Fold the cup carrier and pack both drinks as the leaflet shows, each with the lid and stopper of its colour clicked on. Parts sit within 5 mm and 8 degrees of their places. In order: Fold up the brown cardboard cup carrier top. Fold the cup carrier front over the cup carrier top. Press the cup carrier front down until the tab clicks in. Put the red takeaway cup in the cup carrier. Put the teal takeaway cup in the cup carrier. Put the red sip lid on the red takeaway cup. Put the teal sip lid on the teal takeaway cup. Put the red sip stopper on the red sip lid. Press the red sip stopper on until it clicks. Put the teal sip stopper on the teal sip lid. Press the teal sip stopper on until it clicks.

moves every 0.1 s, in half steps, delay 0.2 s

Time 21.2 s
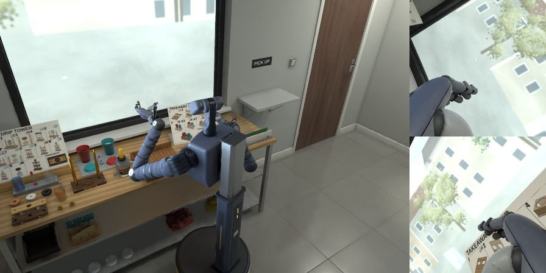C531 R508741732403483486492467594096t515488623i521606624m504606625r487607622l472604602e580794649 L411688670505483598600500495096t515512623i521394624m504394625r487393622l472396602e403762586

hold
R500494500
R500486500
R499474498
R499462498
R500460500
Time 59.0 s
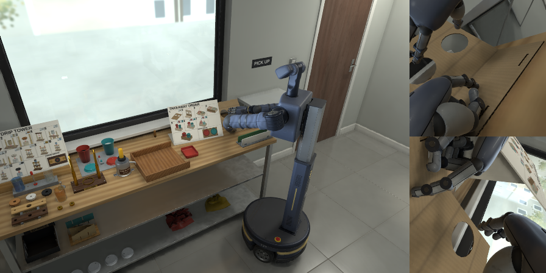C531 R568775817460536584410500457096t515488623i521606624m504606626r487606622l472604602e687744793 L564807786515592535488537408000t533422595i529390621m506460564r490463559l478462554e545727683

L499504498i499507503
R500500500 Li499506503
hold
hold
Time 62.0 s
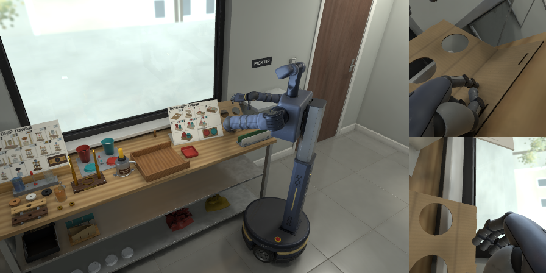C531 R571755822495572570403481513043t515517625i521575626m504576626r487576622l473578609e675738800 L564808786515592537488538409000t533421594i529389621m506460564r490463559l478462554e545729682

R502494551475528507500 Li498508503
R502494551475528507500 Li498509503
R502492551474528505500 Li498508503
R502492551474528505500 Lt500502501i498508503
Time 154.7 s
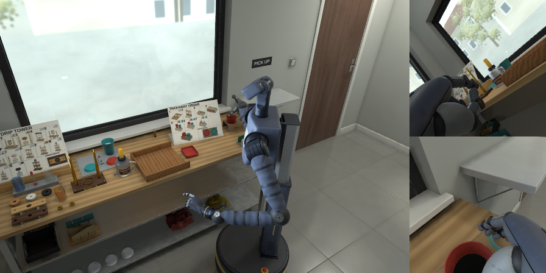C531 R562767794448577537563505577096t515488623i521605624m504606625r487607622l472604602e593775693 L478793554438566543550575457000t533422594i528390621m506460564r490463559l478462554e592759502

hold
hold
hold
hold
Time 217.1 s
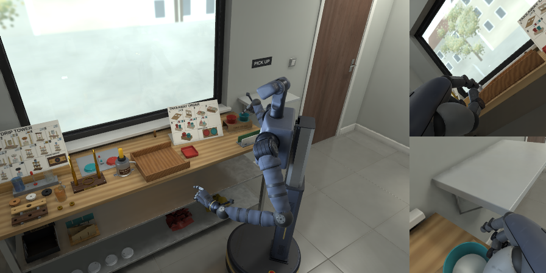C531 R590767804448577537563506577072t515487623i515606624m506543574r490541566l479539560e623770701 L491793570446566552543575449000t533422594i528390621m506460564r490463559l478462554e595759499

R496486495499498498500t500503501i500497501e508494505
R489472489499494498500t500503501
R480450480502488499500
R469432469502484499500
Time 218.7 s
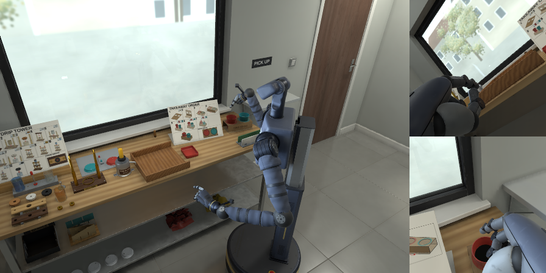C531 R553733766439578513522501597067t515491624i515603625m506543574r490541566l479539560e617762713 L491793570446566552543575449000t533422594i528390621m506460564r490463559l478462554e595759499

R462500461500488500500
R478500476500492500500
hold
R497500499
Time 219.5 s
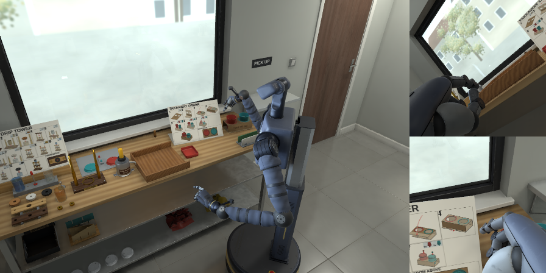C531 R540732753439579505508500600067t515491624i515603625m506543574r490541566l479539560e610762714 L491793570446566552543575449000t533422594i528390621m506460564r490463559l478462554e595759499

B515500518
R494502500500500500500 B526501527
L493504498 B536501534
R489504500 B545501542
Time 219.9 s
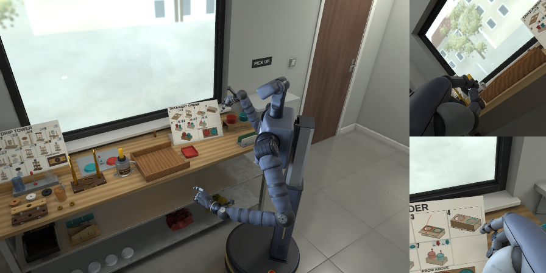C531 R532732750438579503504500600067t515491624i515603625m506543574r490541566l479539560e603762715 L491793565444566550544575451000t533422594i528390621m506460564r490463559l478462554e596759499

B551501551
B556502560
R499498496 B559502567
L500502496 B561502569
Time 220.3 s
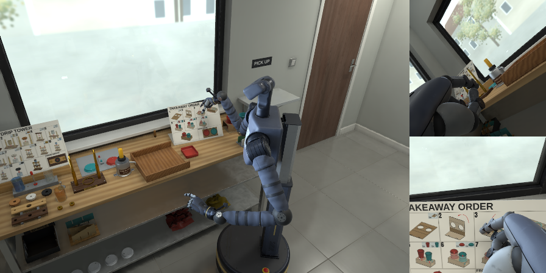C531 R490732740439579493489500599067t515491624i515603625m506543574r490541566l479539560e567762716 L479793551437566541552575458000t533422594i528390621m506460564r490463559l478462554e594759502

B560502569
B557502568
R502498499 B552502564
L503498501 B545501556
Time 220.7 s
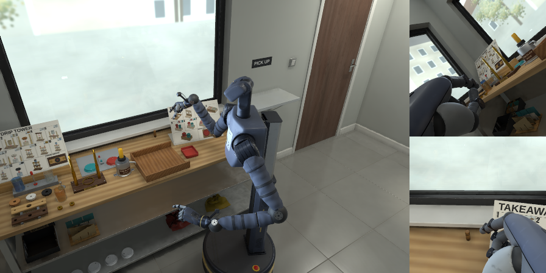C531 R437732716442579480468500595067t515491624i515603625m506543574r490541566l479539560e518762709 L466793529430566526559575470000t533422594i528390621m506460564r490463559l478462554e590759506

B537500546
B528500535
R508498504 B517500525
L503498501 B507499512
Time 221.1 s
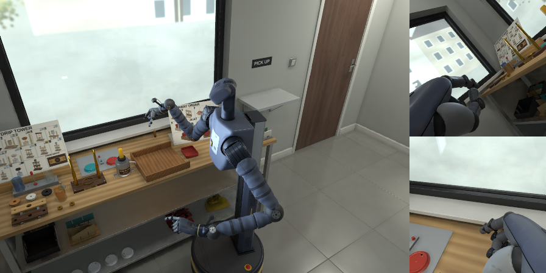C531 R400732689446579471453500588067t515491624i515603625m506543574r490541566l479539560e481762696 L460793510426566514564575481000t533422594i528390621m506460564r490463559l478462554e586759508

R508498505 L503498503
hold
hold
L497500499
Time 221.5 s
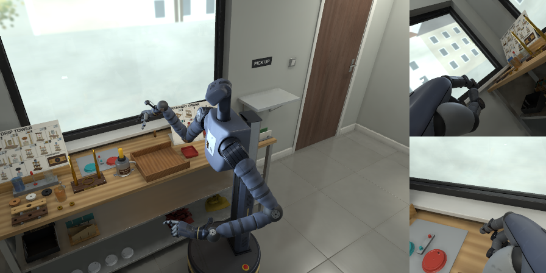C531 R393732682447579469449500586067t515491624i515603625m506543574r490541566l479539560e473762692 L460793505426566511564575483000t533422594i528390621m506460564r490463559l478462554e585759508

hold
hold
hold
hold
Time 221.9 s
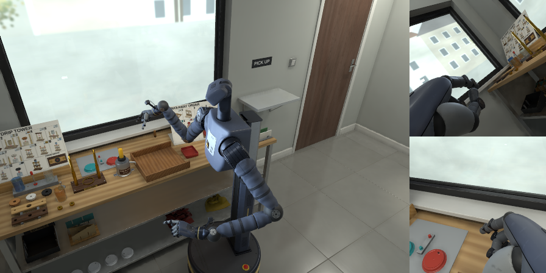C531 R393732682447579469449500586067t515491624i515603625m506543574r490541566l479539560e473762692 L460793505426566511564575483000t533422594i528390621m506460564r490463559l478462554e585759508

hold
R490512497 B500500500
R477524496
R461544493
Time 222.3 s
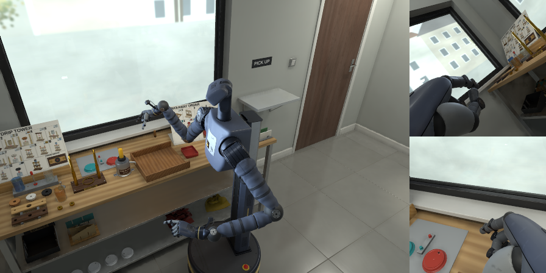C531 R393732682447579468449500586067t515491624i515603625m506543574r490541566l479539560e473762692 L460793505426566511564575484000t533422594i528390621m506460564r490463559l478462554e586759508

R446560488
R434574489
R429580486
R426582485e495512476
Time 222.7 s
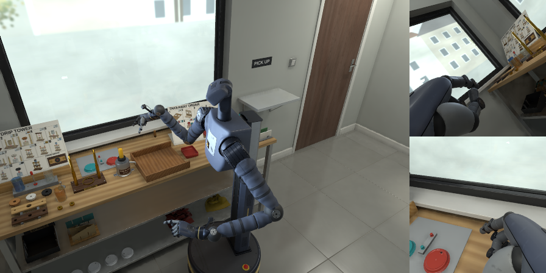C531 R385741680448579468448500586067t515491624i515603625m506543574r490541566l479539560e474764689 L461793505426566511564575484000t533422594i528390621m506460564r490463559l478462554e586759508

R426582485e489508476
R426582485e483506472
R426582485e477504468
R424582486e473500467
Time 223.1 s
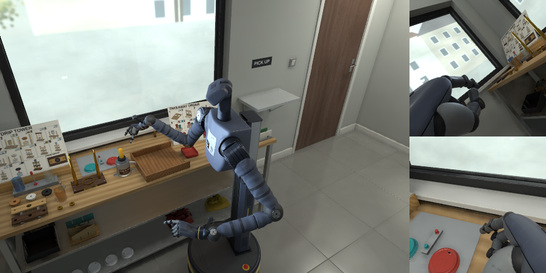C531 R369759677448579468448500586067t515491624i515603625m506543574r490541566l479539560e473767683 L461793505426566511564575484000t533422594i528390621m506460564r490463559l478462554e586759508

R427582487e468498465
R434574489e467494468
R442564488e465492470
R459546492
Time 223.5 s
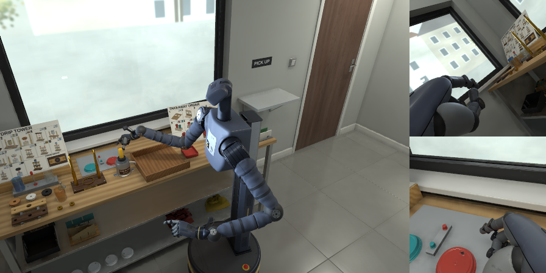C531 R352777674448579468448500586067t515491624i515603625m506543574r490541566l479539560e467767676 L461793505426566511564575484000t533422594i528390621m506460564r490463559l478462554e586759508

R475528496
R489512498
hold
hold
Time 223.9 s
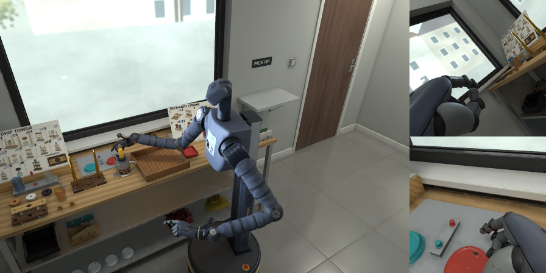C531 R343788672448579468448500586067t515491624i515603625m506543574r490541566l479539560e461765672 L460793505426566511564575484000t533422594i528390621m506460564r490463559l478462554e586759508

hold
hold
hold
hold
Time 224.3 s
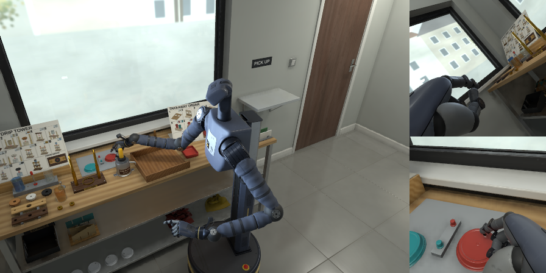C531 R343788672447579468448500586067t515491624i515603625m506543574r490541566l479539560e461765671 L460793505426566511564575484000t533422594i528390621m506460564r490463559l478462554e586759508

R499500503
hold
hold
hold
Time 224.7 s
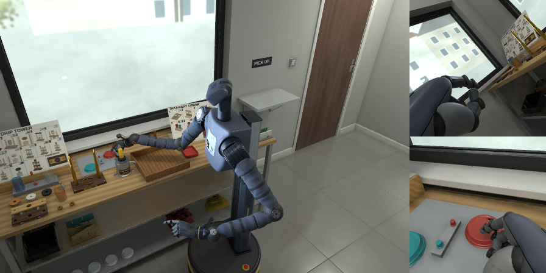C531 R342788672447579468449500586067t515491624i515603625m506543574r490541566l479539560e460765671 L460793505426566511564575484000t533422594i528390621m506460564r490463559l478462554e586759508

R494500513500502500500
R485500529500504500500
R470498550500506500500
R459498567500508500500
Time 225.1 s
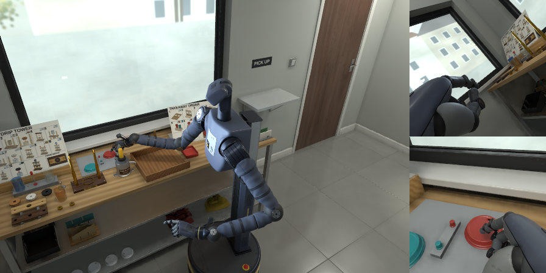C531 R342788674447579469449500586067t515491624i515603625m506543574r490541566l479539560e460765672 L461793505426566511564575484000t533422594i528390621m506460564r490463559l478462554e586759508

R460498570500510500500
R466500562500508500500
R478498543500506500500
R489498521
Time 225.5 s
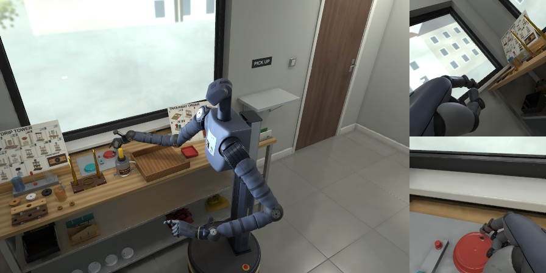C531 R334788686446579472454500589067t515491624i515603625m506543574r490541566l479539560e453759673 L460793505426566511564575484000t533422594i528390621m506460564r490463559l478462554e586759508

R495498508
hold
hold
R497516499
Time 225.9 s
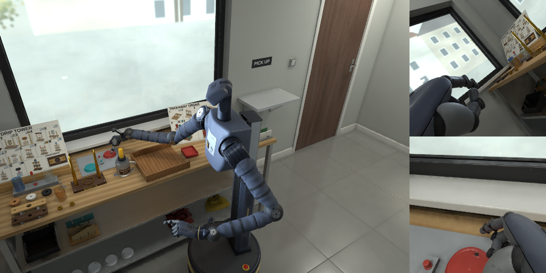C531 R331788693445579473456500590067t515491624i515603625m506543574r490541566l479539560e449754674 L460793505426566511564575484000t533422594i528390621m506460564r490463559l478462554e586759508

R494534496
R491542493
R489540493
R492530496
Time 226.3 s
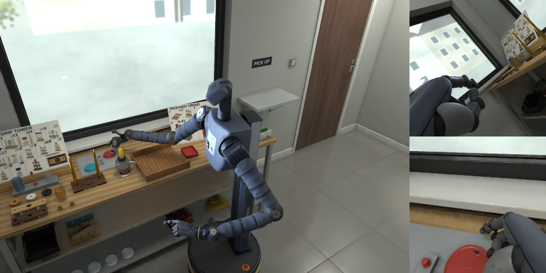C531 R330791692445579473456500590067t515491624i515603625m506543574r490541566l479539560e448754673 L461793505426566511564575484000t533422594i528390621m506460564r490463559l478462554e586759508

R497516499
hold
hold
Rt500506501i500493501
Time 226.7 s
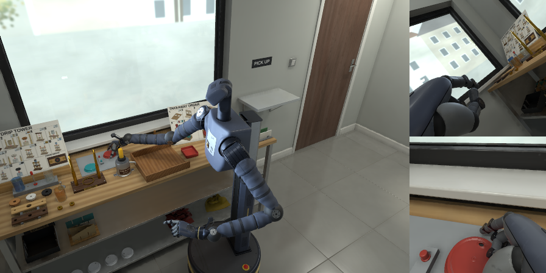C531 R328798692445579473456500590067t515491624i515603625m506543574r490541566l479539560e446753671 L460793505426566511564575484000t533422594i528390621m506460564r490463559l478462554e586759508

Rt500513501i500487501
Rt500506501i500494501m500500499r500500499
Rt500501500i500499500m500501500r500499500
Rt500501500i500498500m500500499
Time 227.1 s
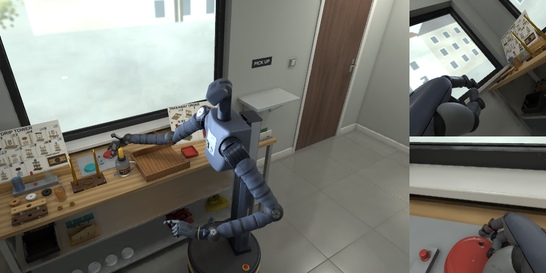C531 R328798692445579473456500590058t515497625i515595626m506543574r490541566l479539560e446753671 L460793505426566511564575484000t533422594i528390621m506460564r490463559l478462554e586759508

Rt500506501i500493501m500500498r500500498l500501498
Rt500511501i500489501m500500497r500500497l501500497
Rt500511501m500500497l501501497
Rm500500497r500500497l501501497
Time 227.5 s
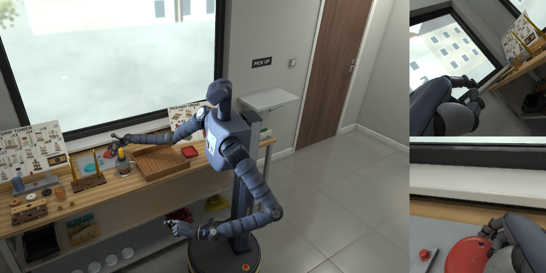C531 R328798692445579473456500590054t515499625i515593626m506544573r490540566l479539559e446753671 L460793505426566511564575484000t533422594i528390621m506460564r490463559l478462554e586759508

Rm500500497r500500497
Ri500490501m500500497l500500498
Rm500500497r500500497l500500498
Rm500500497l500500498
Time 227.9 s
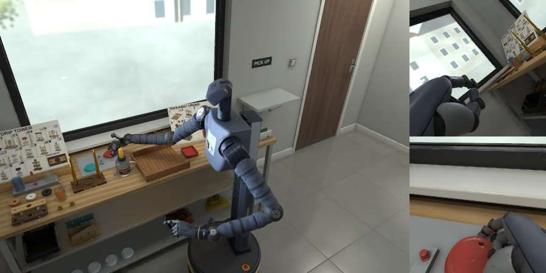C531 R328798692445579473456500590052t515500625i515592626m506544569r491540562l479540555e446753671 L461793505426566511564575484000t533422594i528390621m506460564r490463559l478462554e586759508

hold
R502494499i500490500m500500497r499501498l500501498
R506486500
R523468504500496500500
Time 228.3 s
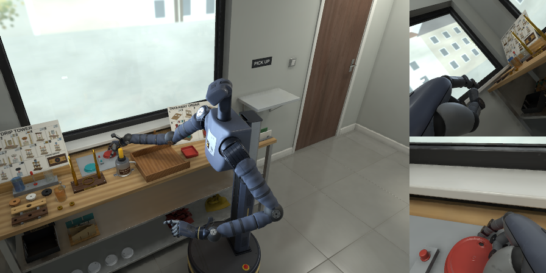C531 R328798692445579473456500590052t515500625i515592626m506544566r491540559l479540553e446753671 L461793505426566511564575484000t533422594i528390621m506460564r490463559l478462554e586759508

R541454508500490500500m500501499r500501499l500501499e551528545
R564442510498484501500
R581436510498480501500
R588434512500478500500r500501499
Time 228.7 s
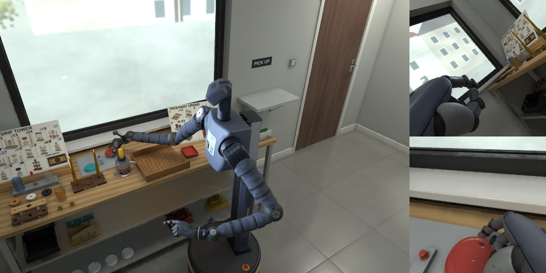C531 R333792692446579472453500588053t515500625i515592626m506544563r490541557l478541552e452757676 L460793505426566511564575484000t533422594i528390621m506460564r490463559l478462554e586759508

R588432512500478500500
R588432512500478500500
R589432509500478500500
R589432509497478499500
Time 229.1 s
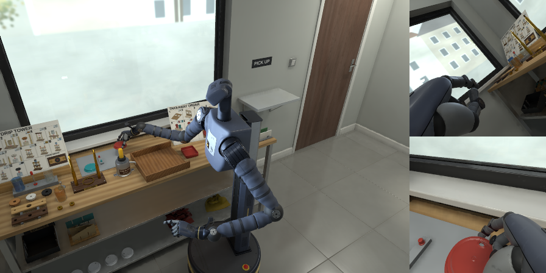C531 R352778694450579464441500581053t515500625i515592626m506545563r490542556l478542551e469761690 L460793505426566511564575483000t533422594i528390621m506460564r490463559l478462554e586759508

R588432512497478499500
R586432513500478500500e565476548
R588434512500478500500
R586434513499478498500
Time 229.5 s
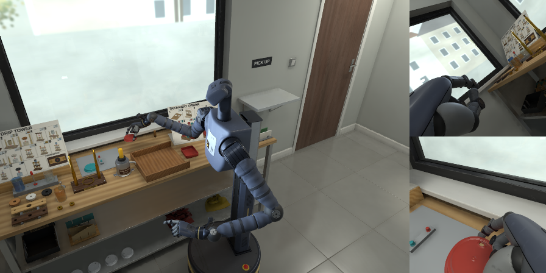C531 R372763696456579456429500571053t515500625i515592626m506545563r490542556l478542551e484759702 L460793505426566511564575484000t533422594i528390621m506460564r490463559l478462554e586759508

R580438513499480498500
R563450508500484500500
R543466505498488501500
R521484505
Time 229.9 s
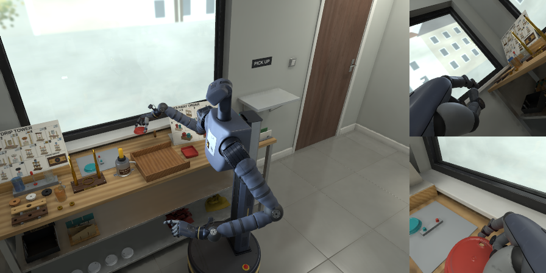C531 R390749699463579451419500559053t515500625i515592626m506545563r490542556l478542551e496755709 L461793505426566511564575484000t533422594i528390621m506460564r490463559l478462554e586759508

R507496502
Rt499510501i501490501r500501499
hold
B499500499
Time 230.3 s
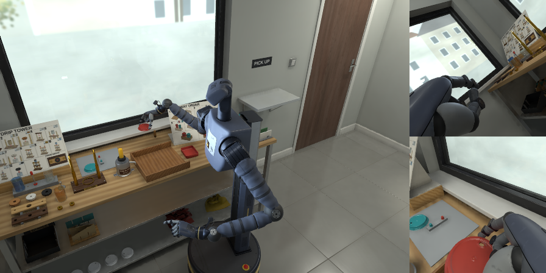C531 R396745699466579448416500555053t515500625i515592626m506545563r490542556l478542551e499754709 L460793505426566511564575484000t533422594i528390621m506460564r490463559l478462554e586759508

B494500493
B485500481
R504498505500500500500 B474501467
L504496505 B464502454
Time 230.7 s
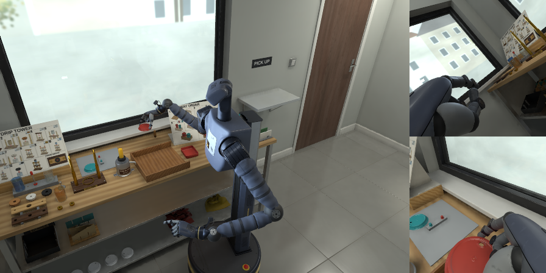C531 R397745700466579449417500555053t514500625i516592626m506545563r490543556l478542551e501754710 L460793506426566511564575483000t533422594i528390621m506460564r490463559l478462554e586759508

R510496505 B455502444
B448503437
R504498500 B443504430
B440504426
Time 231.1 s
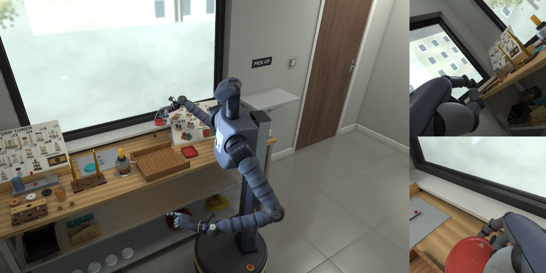C531 R426745722460579453425500566053t514500625i516592626m506545563r490543556l478542551e529754718 L463793521428566521561575475000t533422594i528390621m506460564r490463559l478462554e588759507

Rt501510500 B439504427
R501498497 B440504428
B444504431
B450503439
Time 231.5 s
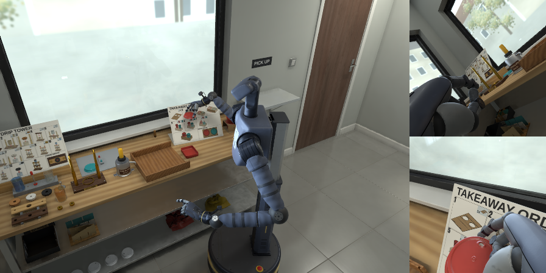C531 R481745750450579463441500581053t514500625i516592626m506545563r490543556l478542551e581754722 L473793545434566536554575462000t533422594i528390621m506460564r490463559l478462554e591759504

B457502449
R493500498 B465502459
B475501469
R494502500 L497502499 B486501484
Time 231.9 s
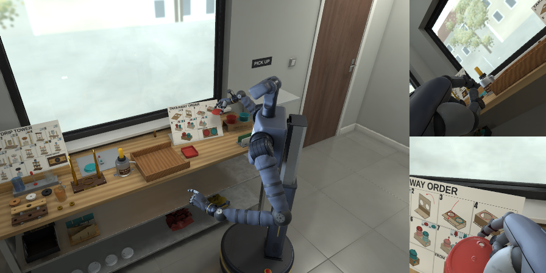C531 R533745762444578474457500590053t515500625i516592626m506545563r490543556l478542551e625754717 L486793563442566548546575453000t533422594i528390621m506460564r490463559l478462554e594759501

R491502499
hold
L496502500
Rt502510501
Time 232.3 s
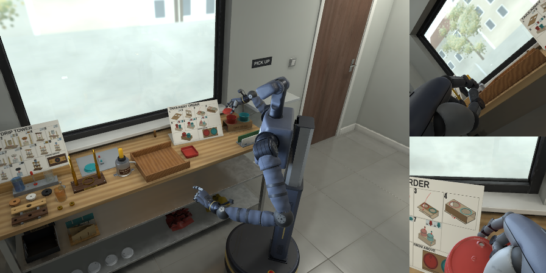C531 R549744764442578477463500593053t515500625i516592626m506545563r490543556l478542551e638754714 L491793568445566551543575450000t533422594i528390621m506460564r490463559l478462554e595759499

hold
hold
Rt500511501i500489500
hold
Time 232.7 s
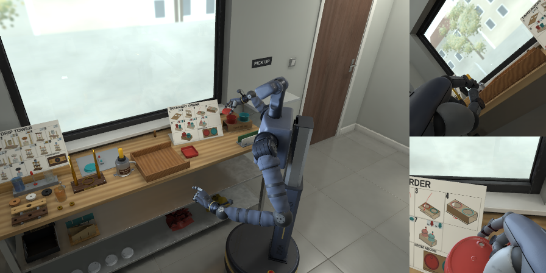C531 R548745764443579477463500593053t516500625i516592626m506545563r490543556l478542551e638754714 L490793568445566551543575450000t533422594i528390621m506460564r490463559l478462554e595759499

hold
hold
R505508513500498500500
R511520530500496500500
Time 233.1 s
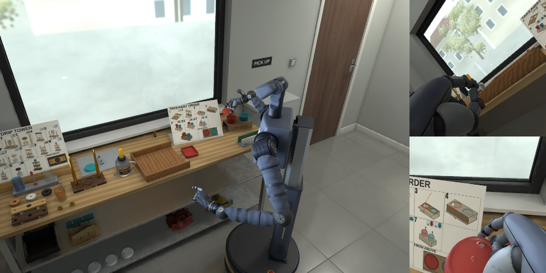C531 R548745764443579477463500593053t516500625i515591626m506545563r490543556l478542551e638754714 L490793568445566551543575450000t533422594i528390621m506460564r490463559l478462554e594759499

R518536553500494500500
R525550572500492500500
R529558583500490500500
R530560587500490500500
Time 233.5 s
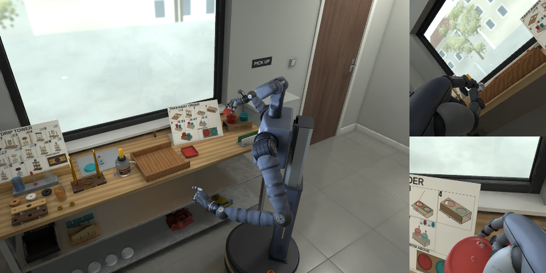C531 R550749771443579475460500592053t516500625i515591626m506545563r490543556l478542551e638754714 L490793568445566551543575450000t533422594i528390621m506460564r490463559l478462554e594759499

R529556583502490499500
R526550576502492499500
R519536555500494500500
R513522534500496500500
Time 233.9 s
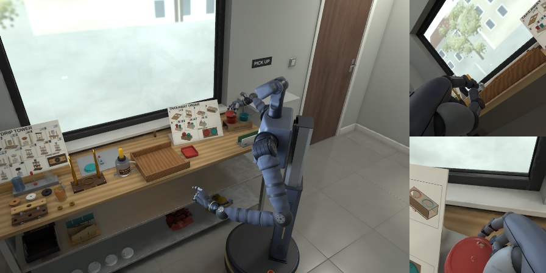C531 R557762789446579470452500588053t516500625i515591626m506545563r490543556l478542551e635751718 L490793568445566551543575450000t533422594i528390621m506460564r490463559l478462554e594759499

R506510515
R501502504
hold
hold
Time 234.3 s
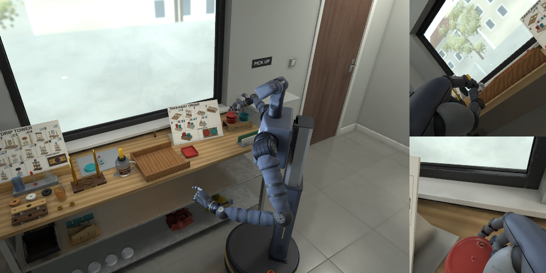C531 R560767797447578468449501586053t516500625i515591626m506545563r490543556l478542551e632749722 L490793568445566551543575450000t533422594i528390621m506460564r490463559l478462554e594759499

R497510499
R497520499t499512501
R497524499
R497522499
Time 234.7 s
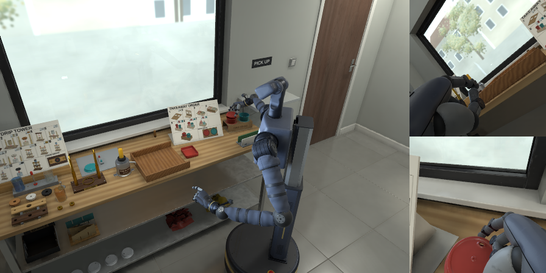C531 R560768797447579469450500586053t516500625i515591626m506545563r490543556l478542551e632749722 L490793568445566551543575450000t533422594i528390621m506460564r490463559l478462554e594759499

R499524498
R500524500
R500532500
R499542498499500498500
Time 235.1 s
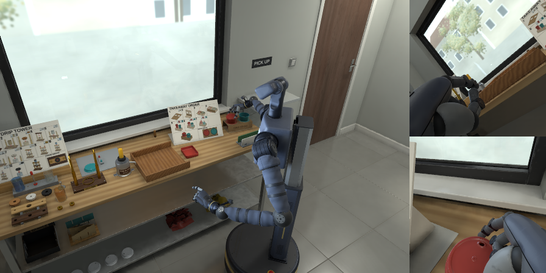C531 R559773797446579469450500586053t515500625i515591626m506545563r490543556l478542551e631750721 L490793568445566551543575450000t533422594i528390621m506460564r490463559l478462554e594759499

R499544498
R497546499
Rt495511501i498489501
Rt495508501i498493501m500500501r500500501l500500501
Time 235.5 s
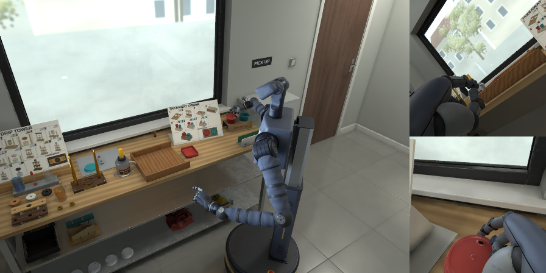C531 R560774797445578470450498586054t520500625i517592625m506545563r490543556l478542551e630751721 L490793567445566552543575450000t533422594i528390621m506460564r490463559l478462554e594759500

R497542499m500500502r500499502l500499502
hold
R499534498m500500503r500499502l501499502
R499522498
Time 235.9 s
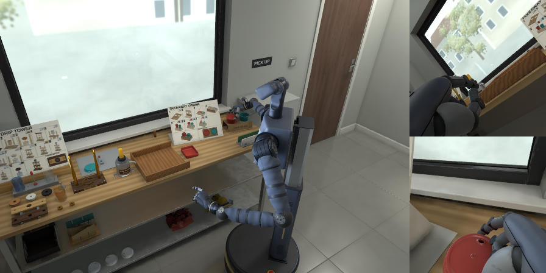C531 R559775797445578470450498586058t521496624i517594625m506545563r490543557l478542552e630752720 L490793567445566552543575450000t533422594i528390621m506460564r490463559l478462554e594759500

R497508499t494510501l501500500
R497496499
R499486498t496510501m500500499r499501499
R499484498t499509501i499491501
